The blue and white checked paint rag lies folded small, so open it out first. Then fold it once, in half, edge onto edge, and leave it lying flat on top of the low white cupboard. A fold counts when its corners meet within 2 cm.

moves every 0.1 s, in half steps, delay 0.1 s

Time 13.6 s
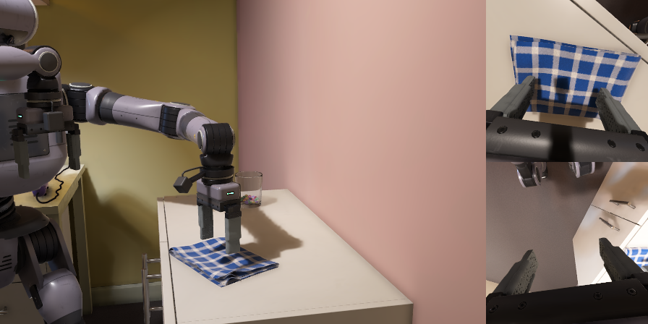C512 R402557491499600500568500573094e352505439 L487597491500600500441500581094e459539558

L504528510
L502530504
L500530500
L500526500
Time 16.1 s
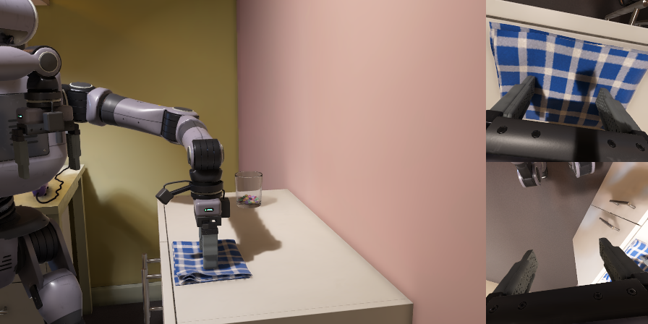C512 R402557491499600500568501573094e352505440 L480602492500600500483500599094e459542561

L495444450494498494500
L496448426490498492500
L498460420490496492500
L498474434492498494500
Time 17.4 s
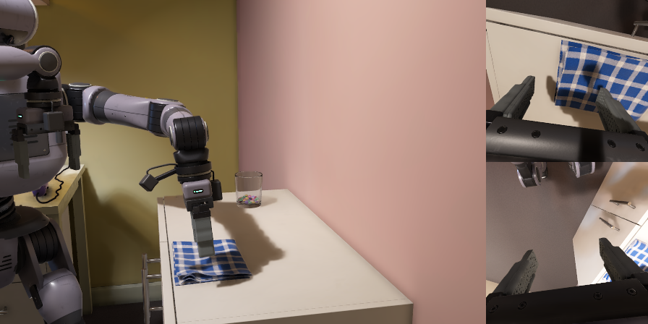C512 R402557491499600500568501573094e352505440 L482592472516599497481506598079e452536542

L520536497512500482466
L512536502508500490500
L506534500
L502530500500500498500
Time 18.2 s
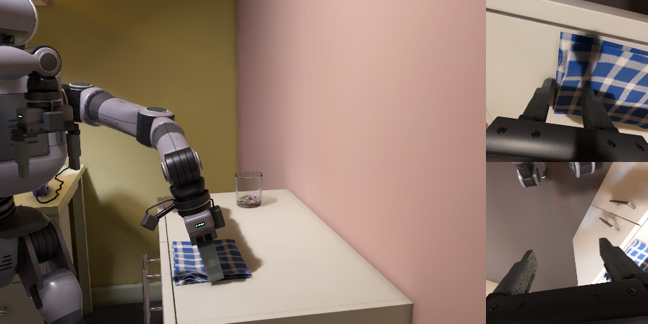C512 R402557491499600500568501573094e352505440 L485603472525597503481502598045e448540537

hold
L500502502500500500489
L498502506500500500478
L498502508
L498500510500500500469
L498500508
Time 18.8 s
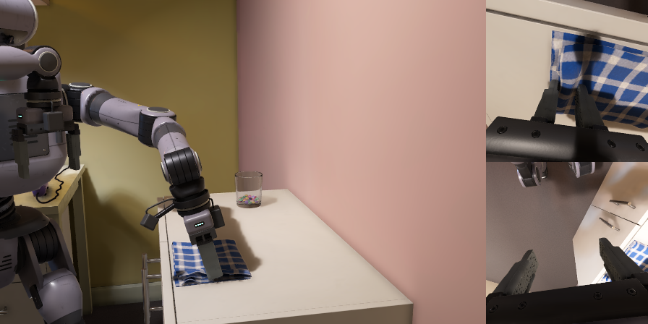C512 R402557491499600500568501573094e352505440 L485604473525597503481502598013e449540540

L500500508500500500494
L500502508500500500494
L498502506
L498500508
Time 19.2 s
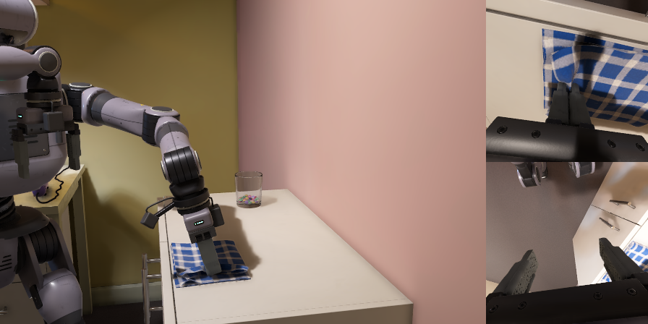C512 R402557491499600500568501573094e352505440 L485603475525597503481502598006e451540542

L498500508
L500502508
L498500508
L498494510
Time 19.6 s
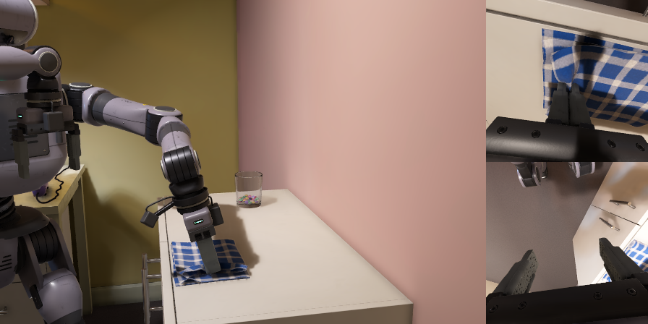C512 R402557491499600500568501573094e352505440 L484603476525597503481502598006e452540544

L498486510
L497470520
L495456530
L495468522
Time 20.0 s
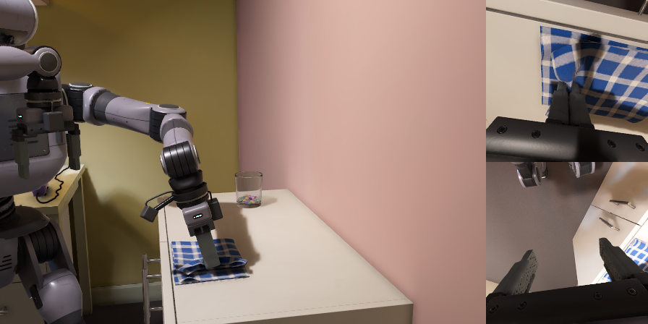C512 R402557491499600500568500573094e352505440 L484600479525597503481502598006e454539548

L498488508
L498500500
hold
L500498502
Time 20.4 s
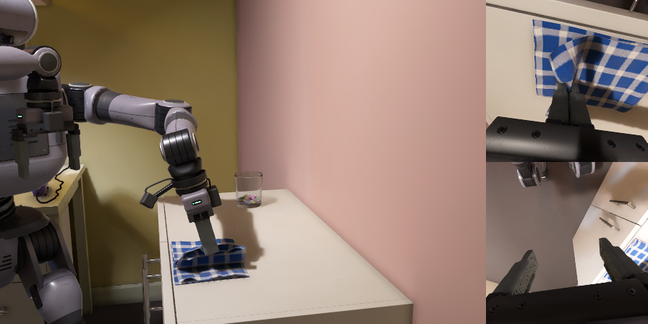C512 R402557491499600500568501573094e352505440 L483596482525597503481502598006e457537551

L498486514496500502500
L495470528492500502500
L491452546486502502500
L487438558482502502500
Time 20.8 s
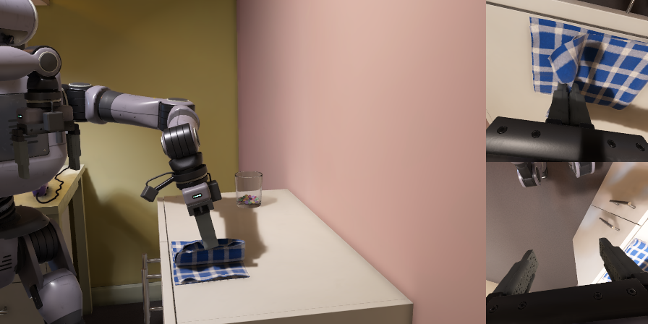C512 R402557491499600500568501573094e352505440 L482592486524597499481506598006e460535561

L486432568480502502500
L484434572480502505500
L484440574478502505500
L484446578476504505500
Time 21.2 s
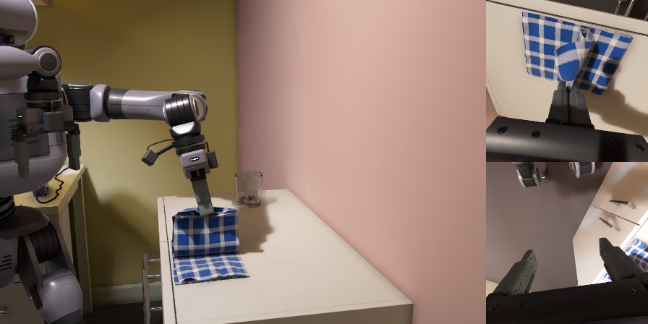C512 R402557491499600500568500573094e352505439 L479578501522596484483520596006e464531585

L482462584472504505500
L482480588472504505500
L482500590472504505500
L482516588474504505490
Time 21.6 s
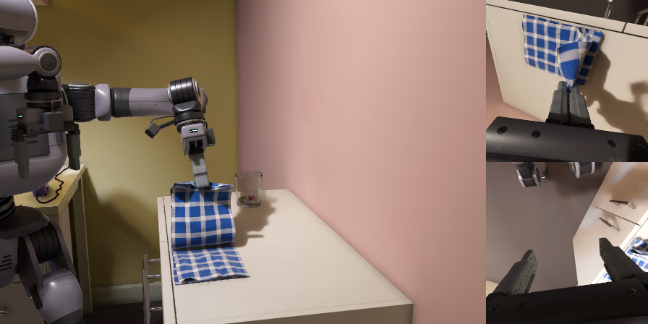C512 R402557491499600500568500573094e352505439 L475571519519592465485538591006e457531613

L484530576478502505500
L486536564484502502500
L487540556488502502500
L489544556490502502500
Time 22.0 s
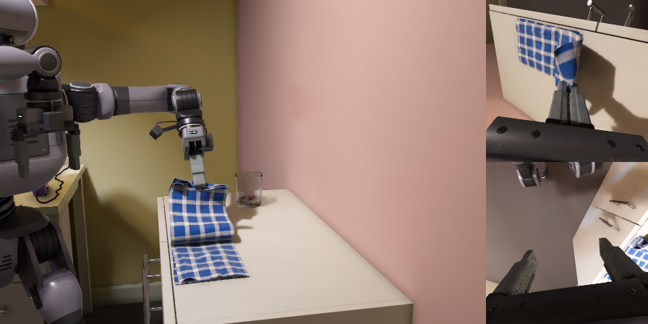C512 R402557491499600500568500573094e352505439 L472577535516586451485551585005e443529633

L489546552490500502500
L489550552490500500500
L489550550490502500500
L491550550492502500500
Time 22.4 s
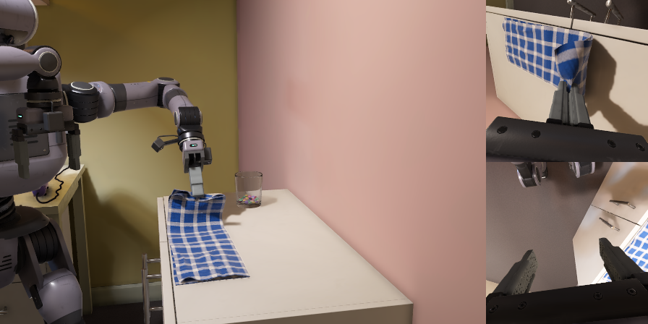C512 R402557491499600500568501573094e352505440 L469588546514582444485557580005e433524642

L491550550492500502500
L489548550490500502500
L491542544492502500500e474496517
L495534534494502500500
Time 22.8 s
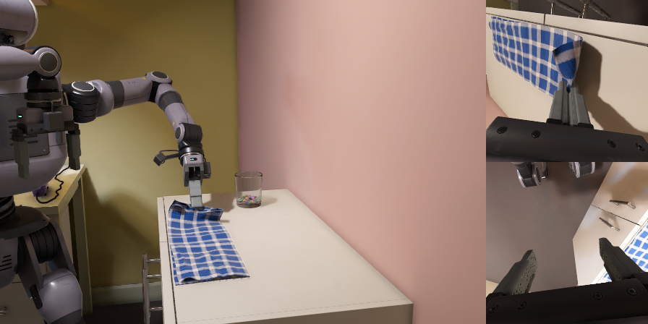C512 R402557491499600500568501573094e352505439 L467598557513578439485563576005e427522646

L496518518
hold
hold
hold
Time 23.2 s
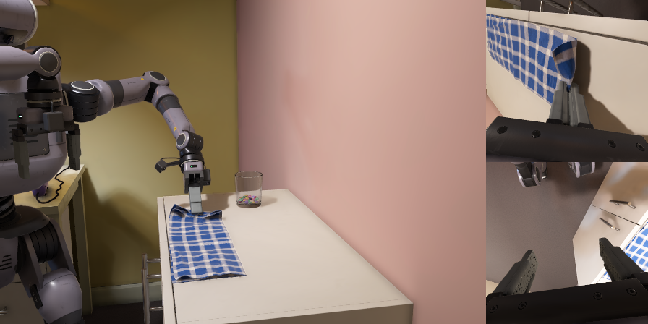C512 R402557491499600500568501573094e352505439 L467601560513577437485564575005e426522647

hold
hold
L500500498
L498500498
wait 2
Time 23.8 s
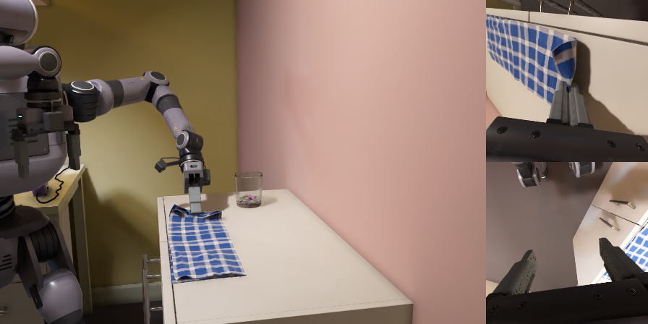C512 R402557491499600500568501573094e352505439 L466601560512577437485564575005e426522647

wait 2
L500500504500500500520
L498500508
L498498510
L498498510
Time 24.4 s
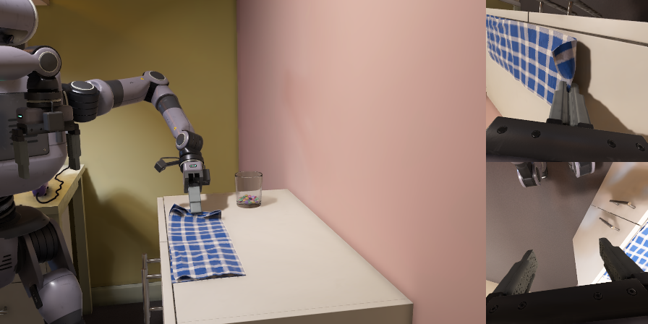C512 R402557491499600500568501573094e352505439 L466601561512577437485564576019e425522647

L498500512
L496500516
L495494526
L493482532
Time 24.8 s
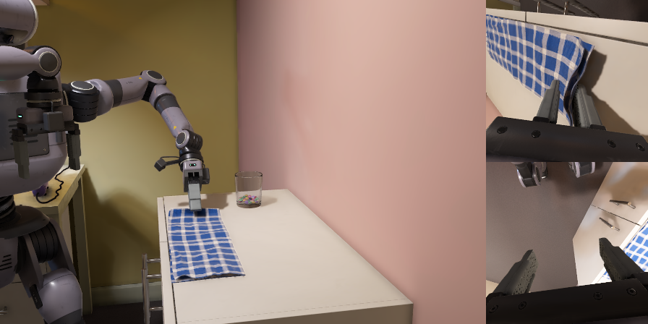C512 R402557491499600500568501573094e352505439 L466601564512577437485564575025e421521649

L493456520
L494434498500496502540
L494446484508482510540
L491472480516466516540e516470488
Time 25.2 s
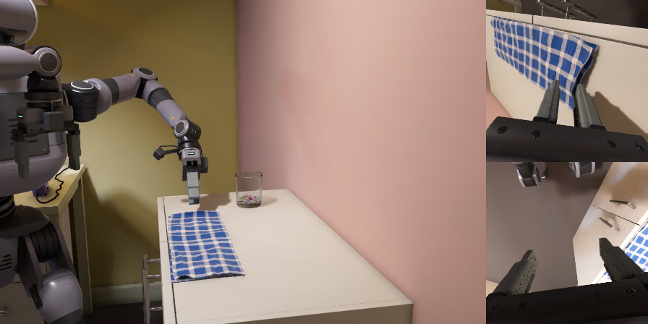C512 R402557491499600500568501573094e352505439 L464591567513577438482563575025e416516651

L493488480518456520540e528482485
L494492482519450522539
L494492482521448523500
L490494480521448525500
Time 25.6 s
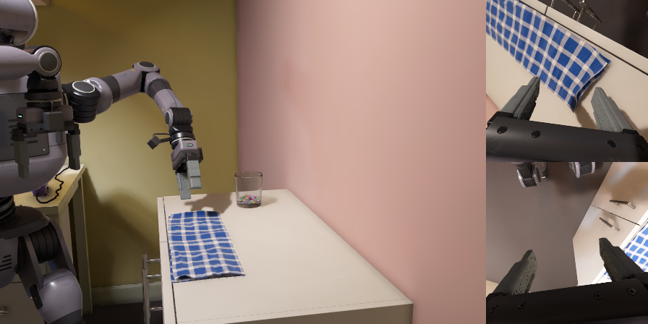C512 R402557491499600500568501573094e352505440 L463588563518588456450547573094e423515647

L487496476521448525500
L487496474521448523500
L485496474523446523500
L483496476523448523500
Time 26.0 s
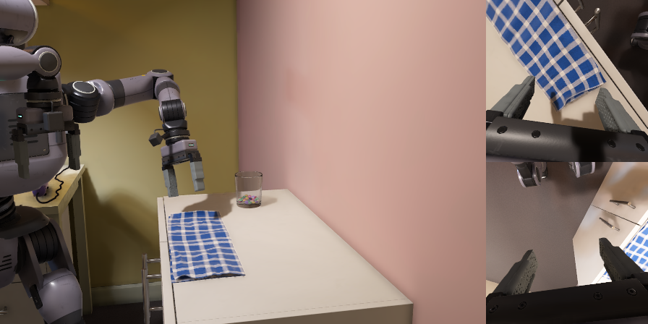C512 R402557491499600500568501573094e352505440 L460587558515596477419525553094e438524638

L483496478521450523500
L485496478519454522500
L488496482516464516500
L492496488512474512500
